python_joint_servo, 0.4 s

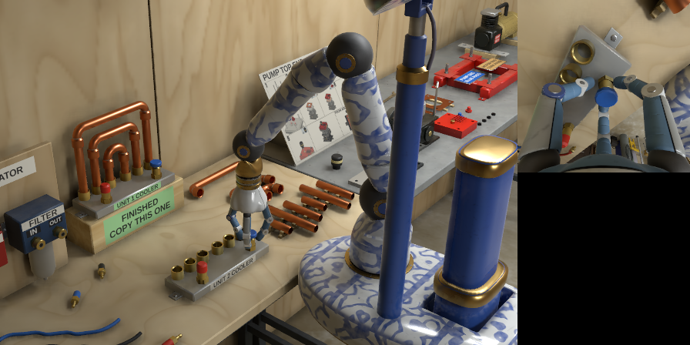R joints -32 10 -9 133 2 36 -163, 351 131 59, 1 0 -100, -100 -9 -1, 33, tips 0 -24 147, 22 12 146, -21 12 146. Torso joints 523. Base. Camera -668 1294 1053, 57 -67 -47, -76 -65 0
arm.servo_j([-0.565, 0.178, -0.149, 2.327, 0.039, 0.634, -2.842])
arm.gripper.move(0.033)
arm.move_thumb(0.000, -0.024, 0.147)
arm.move_index(0.022, 0.012, 0.146)
arm.move_middle(-0.021, 0.012, 0.146)
torso.move(0.523)
base.move(0.000, 0.000, 0.000)

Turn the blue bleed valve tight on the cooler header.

arm.servo_j([-0.564, 0.170, -0.147, 2.336, 0.037, 0.632, -2.854])
arm.gripper.move(0.025)
arm.move_thumb(0.000, -0.019, 0.147)
arm.move_index(0.018, 0.010, 0.146)
arm.move_middle(-0.017, 0.010, 0.146)
